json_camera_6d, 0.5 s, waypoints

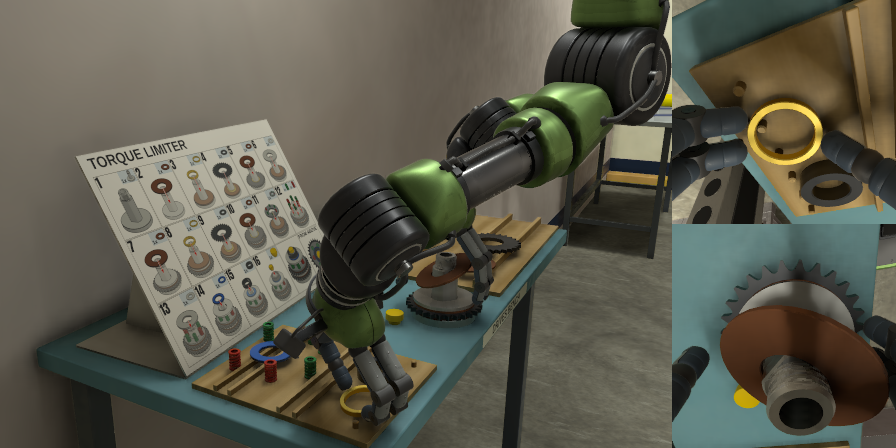R 153 87 939, 0 96 28, 85 14 -51, 105, tips 0 -61 145, 12 61 147, -12 61 146. L 28 193 696, 16 91 37, -55 -23 80, 44, tips 0 32 130, 12 -30 130, -12 -30 131. Base. Camera 392, 0 -96 -28
{"right": {"position": [0.153, 0.087, 0.939], "rotation": [0.528, -0.237, 0.815, 0.849, 0.144, -0.508], "gripper": 0.105, "thumb": [0.000, -0.061, 0.145], "index": [0.012, 0.061, 0.147], "middle": [-0.012, 0.061, 0.146]}, "left": {"position": [0.028, 0.193, 0.696], "rotation": [-0.820, 0.333, -0.467, -0.551, -0.234, 0.801], "gripper": 0.044, "thumb": [0.000, 0.032, 0.130], "index": [0.012, -0.030, 0.130], "middle": [-0.012, -0.030, 0.131]}, "base": [0.000, 0.000, 0.000]}

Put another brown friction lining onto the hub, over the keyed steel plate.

{"right": {"position": [0.153, 0.031, 0.923], "rotation": [0.528, -0.237, 0.816, 0.849, 0.144, -0.508], "gripper": 0.106, "thumb": [0.000, -0.062, 0.145], "index": [0.012, 0.061, 0.147], "middle": [-0.012, 0.061, 0.146]}, "left": {"position": [0.028, 0.193, 0.696], "rotation": [-0.820, 0.333, -0.467, -0.551, -0.234, 0.801], "gripper": 0.044, "thumb": [0.000, 0.031, 0.130], "index": [0.012, -0.029, 0.130], "middle": [-0.012, -0.031, 0.131]}, "base": [0.000, 0.000, 0.000]}
